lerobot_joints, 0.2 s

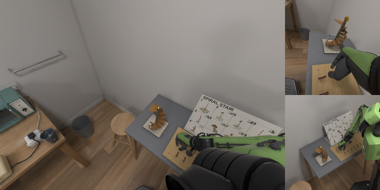R joints -59 69 121 -30 83, 241 -350 123, -8 15 -98, 98 -19 -11, 4, tips 15 33 124, 15 61 125, 6 44 74, -10 40 66. Torso joints 868. Base. Head -29 46. Camera 120 -39 825, 61 -33 -72, -48 -88 0
{"j1.pos": -58.8, "j2.pos": 69.1, "j3.pos": 121.0, "j4.pos": -30.4, "j5.pos": 83.1, "grip.pos": 4, "thumb_x.pos": 14.8, "thumb_y.pos": 33.1, "thumb_z.pos": 124.1, "index_x.pos": 15.5, "index_y.pos": 60.6, "index_z.pos": 125.2, "middle_x.pos": 6.4, "middle_y.pos": 43.5, "middle_z.pos": 74.1, "ring_x.pos": -9.9, "ring_y.pos": 40.2, "ring_z.pos": 65.8, "t1.pos": 868.4, "forward.pos": 0.0, "left.pos": 0.0, "turn_left.pos": 0.0, "pan.pos": -28.6, "tilt.pos": 45.9}

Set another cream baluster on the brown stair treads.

{"j1.pos": -60.5, "j2.pos": 69.5, "j3.pos": 117.8, "j4.pos": -18.9, "j5.pos": 73.0, "grip.pos": 5, "thumb_x.pos": 14.5, "thumb_y.pos": 32.7, "thumb_z.pos": 124.2, "index_x.pos": 15.2, "index_y.pos": 60.9, "index_z.pos": 125.2, "middle_x.pos": 6.4, "middle_y.pos": 43.6, "middle_z.pos": 74.3, "ring_x.pos": -9.9, "ring_y.pos": 40.2, "ring_z.pos": 65.9, "t1.pos": 868.4, "forward.pos": 0.0, "left.pos": 0.0, "turn_left.pos": 0.0, "pan.pos": -28.5, "tilt.pos": 45.9}
